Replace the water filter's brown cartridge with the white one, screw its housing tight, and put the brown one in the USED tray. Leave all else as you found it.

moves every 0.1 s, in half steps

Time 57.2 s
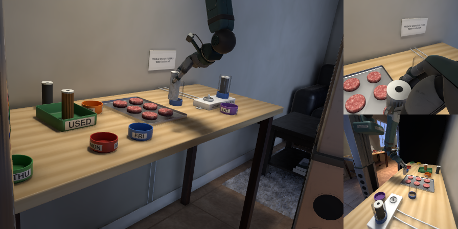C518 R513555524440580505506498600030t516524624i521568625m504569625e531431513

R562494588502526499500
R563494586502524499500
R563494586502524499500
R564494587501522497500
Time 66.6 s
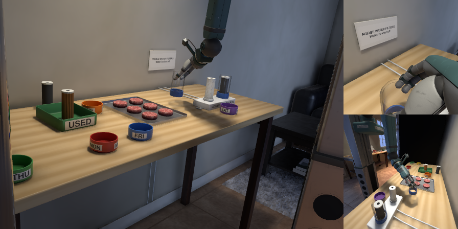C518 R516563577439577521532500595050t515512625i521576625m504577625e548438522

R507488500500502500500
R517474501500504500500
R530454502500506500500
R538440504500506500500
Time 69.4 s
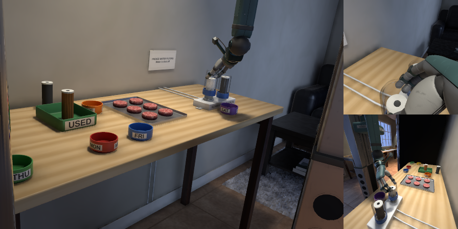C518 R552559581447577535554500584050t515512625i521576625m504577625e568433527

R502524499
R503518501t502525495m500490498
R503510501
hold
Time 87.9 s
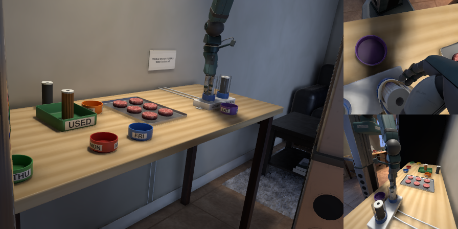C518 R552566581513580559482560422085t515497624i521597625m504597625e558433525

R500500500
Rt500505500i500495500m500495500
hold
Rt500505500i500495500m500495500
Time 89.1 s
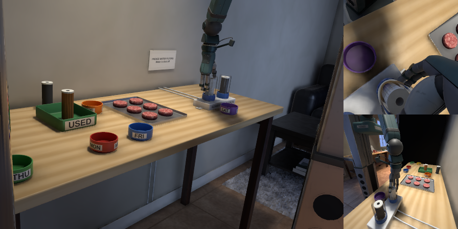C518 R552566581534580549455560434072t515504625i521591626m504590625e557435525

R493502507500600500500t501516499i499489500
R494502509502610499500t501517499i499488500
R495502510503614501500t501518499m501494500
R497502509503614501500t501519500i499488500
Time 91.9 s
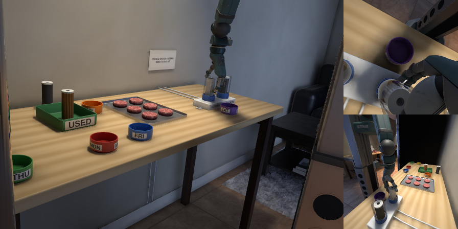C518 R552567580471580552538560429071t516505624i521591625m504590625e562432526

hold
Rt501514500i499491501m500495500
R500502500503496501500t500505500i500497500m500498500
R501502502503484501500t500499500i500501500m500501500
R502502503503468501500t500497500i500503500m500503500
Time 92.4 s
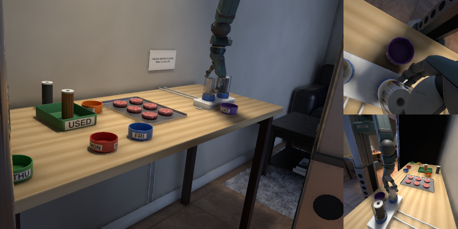C518 R552567580469580551541560431073t516503624i521592625m504590625e562432526

R505500504501446502500t500495500i500505500m500506500
R506500506501424502500t499493500i500506500m501507500
R505500508501402502500t499495500i500503500m501504500
R504500509500390500500i499500500
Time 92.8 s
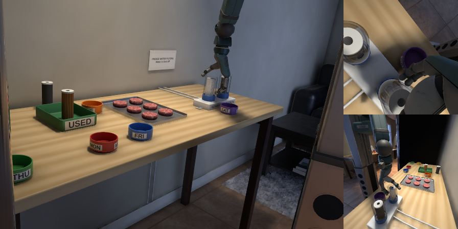C518 R552567581447580529570560462086t515496624i521598625m504597625e565433527

R501500509500386500500i500498500
R499500510501384502500t500501500
R498500511500382500500
R497500509500384500500
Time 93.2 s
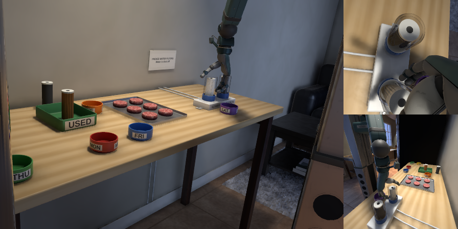C518 R552567581444580479575560527085t515497624i521596625m504597625e568438527

R494500509501384502500
R492500505501384502500
R491500504500384500500
R491498504500384500500
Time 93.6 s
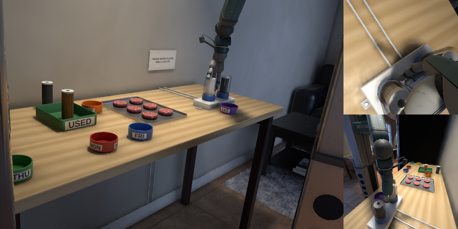C518 R552567581479580443528560574085t515497624i521596625m504597625e567445526

R488500500500384500500
R489500498500382500500
R491500497500384500500
R491500494500384500500
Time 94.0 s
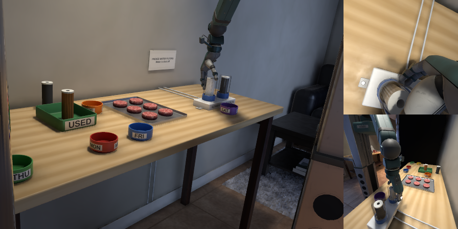C518 R552567581529580447462560570085t515497624i521596625m504597625e563449525

R493500493500384500500
R495500492500384500500
R495500489500384500500
R498498489500384500500
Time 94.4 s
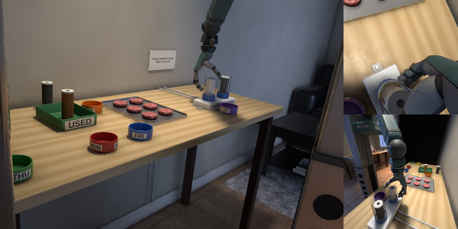C518 R551567581559580487422560517085t515497624i521596625m504597625e559446525

R501498490500382500500
R503500491500384500500
R505500490500384500500
R506500491500386500500
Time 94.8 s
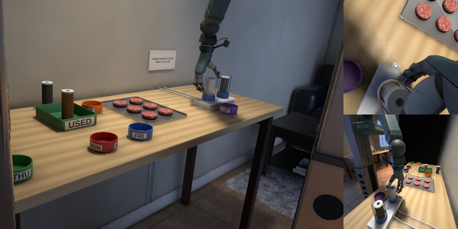C518 R552567581548580536436560453085t515497624i521596625m504597625e557439525

R507500493500400500500
R507500496500418500500
R504498500500440500500
R504500500499460498500
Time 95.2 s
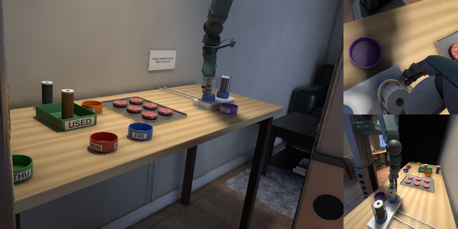C518 R552567581518580558475561424085t515497624i521596625m504597625e558434525

R502500499500480500500
R500500500500494500500
hold
hold
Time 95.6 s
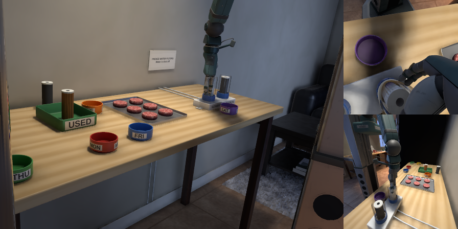C518 R552567581513580559482560422085t515497624i521596625m504597625e558434525

Rt500506500i500495500m500495500
hold
Rt500506500i500495500m500495500
R500500500500502500500t500501500i499500500m500495500
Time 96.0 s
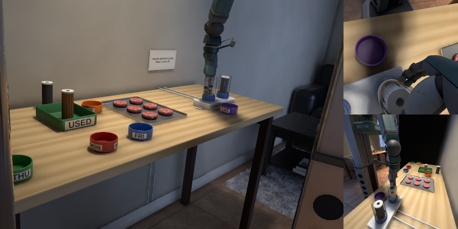C518 R552567581513580559482560422075t515502624i521593625m505592625e558434525

Rm500495500
R500500500500506500500m500499500
R498500501500522500500t501518500i500488501m500496500
R497500502500540500500t502536497i500477500m500490499
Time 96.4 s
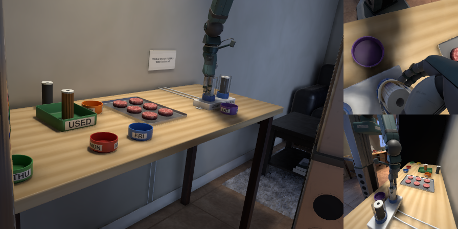C518 R552567581520580557473560425072t515504624i521592626m504591625e558435525

R495500503500564500500t504548491i500468497m500484498
R493502504500586500500t504545491
R492502505502598499500t504544490i498468496m500482497
R492502505503602501500
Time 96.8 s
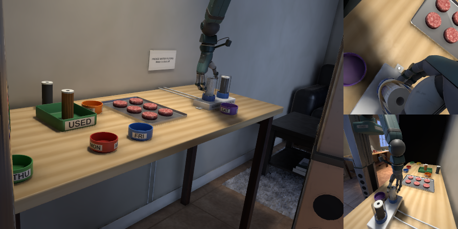C518 R552566581550580533434560454069t515507624i522591626m503591625e557439525

R494504506504604500500
R495504508504606500500
R497502509503604501500
R499502510502604499500
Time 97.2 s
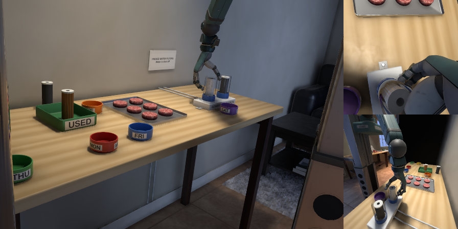C518 R552567581559580490421560513070t515506624i521591625m503590625e559445525

R501502509502604499500
R503502508500604500500
R503502508500606500500
R504502507497606499500
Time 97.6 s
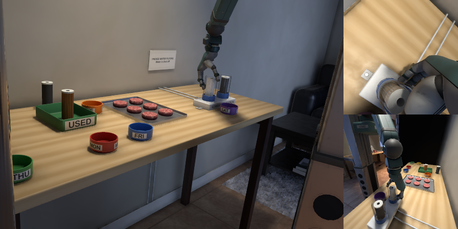C518 R552567581535581453452559565069t515506624i521590625m503589625e562448525

R506502506497604499500
R507502503497604499500
R507502503496604500500
R508502502496606500500
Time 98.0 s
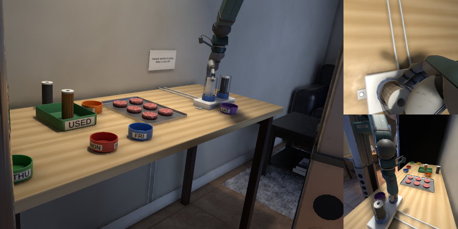C518 R552567581492581442510558581069t513506624i521590625m502589625e566446526

R509502499496606500500
R508502497496604500500
R505502497496596500500
R504502495493588500500t506545490m503483498
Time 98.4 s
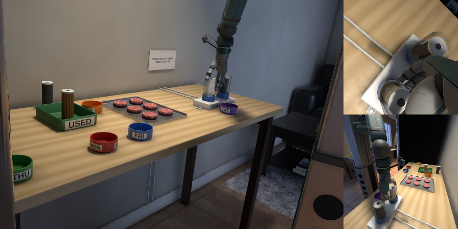C518 R552567581454581463560559554069t513506624i521590625m502590625e568440527

R504502495493576500500
R502502496496564500500
R502504496496552500500
R501504497494546499500t510544490
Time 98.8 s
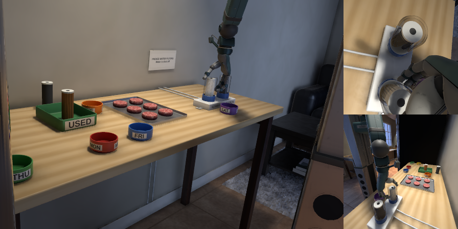C518 R552567581442580486577560523069t510506624i522590625m505591625e568436527

R500504496494540499500
R500504496496536500500t513545490i497470496
R500504496496532500500
R498504497496530500500
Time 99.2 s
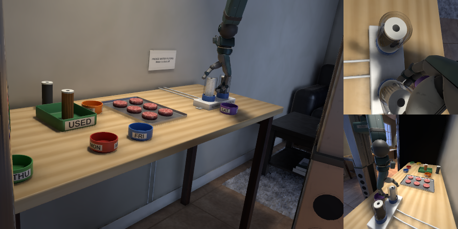C518 R552567581440580500580560504069t509507624i523590625m506592625e568435527

R498504497496526500500t515545490i496470496
R500504496496522500500
R500504496494516499500t520544490m498480498
Rt522545490m497480498
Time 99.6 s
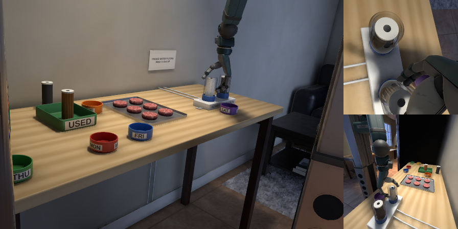C518 R552567581440580507579561495068t506507623i523589625m507592625e567434527

R499504498
Rt524545489i495470496
Rt517535495i497477498m498485499
Rt507512500i498492500m499495500
Rt499499500i500501500m500501500
Rt500497500i499503500m501503500
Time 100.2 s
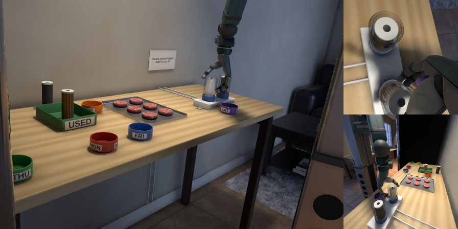C518 R552567581440580506579560494070t505506623i524590625m506592625e567434527

Rt501495500i499505500m501506500
R499502498t506482499i498512500m499515500
Rt509478497i498514498m498512500
Rt508487498
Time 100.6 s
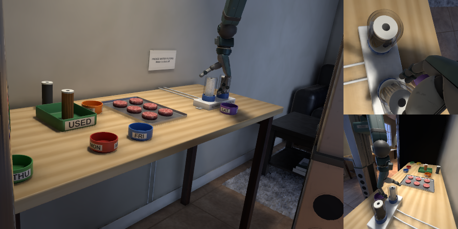C518 R552567581440580506579560492096t510489623i522604625m506605625e567435527

R500500500500500500500t505498500i499503499m498501500
Ri500502499
Rt501502501
hold
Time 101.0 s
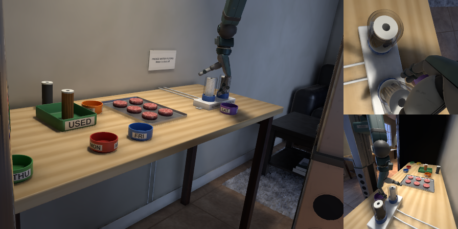C518 R552567581440580506579560492096t515487623i521605624m504606625e567435527

hold
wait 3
R502498499
R500484500
R500464500
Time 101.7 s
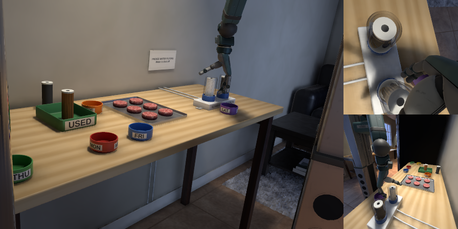C518 R552565581440580506579560492096t515487623i521606624m504606625e567434527

R500440500503498501500
R500422496506492501500
R502414492516480502500
R504418483524466501500
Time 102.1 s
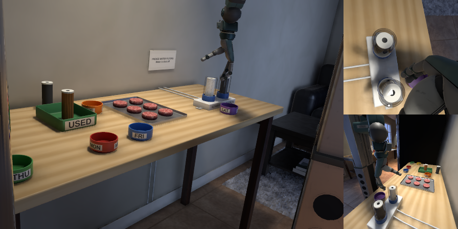C518 R552549580439579507579561505096t515487623i521606624m504606625e568417526

R505436478532458498500
R505454478536454496500
R504466481533456493500
R501470483532460491500
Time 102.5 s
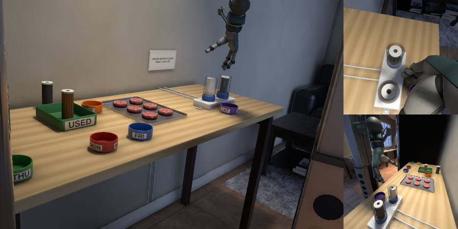C518 R554539575440580506573552545096t515487623i521606624m504606625e569403522

R500476486526470493500
R500484488517480494500
R500492496508490497500
hold
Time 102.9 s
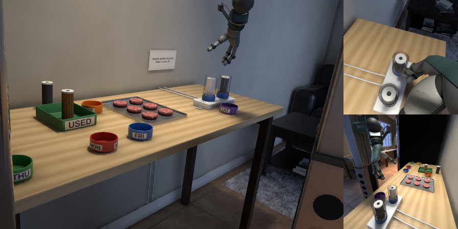C518 R554536574442581508568543559096t515487623i521606624m504606625e570399521

hold
hold
R499500498
hold
hold
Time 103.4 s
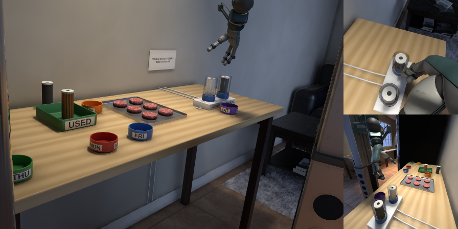C518 R554536573442581508568543559096t515487623i521606624m504606625e570399521

hold
hold
hold
hold
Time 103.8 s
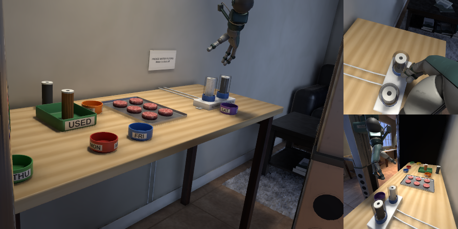C518 R554536573442581508568543559096t515487623i521606624m504606625e570399521

hold
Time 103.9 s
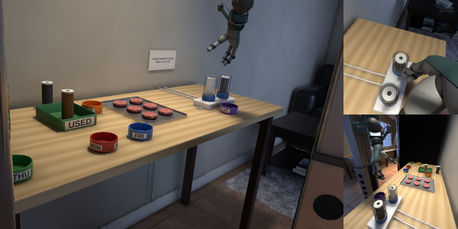C518 R554536573442581508568543559096t515487623i521606624m504606625e570399521

hold
hold
hold
hold
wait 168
done
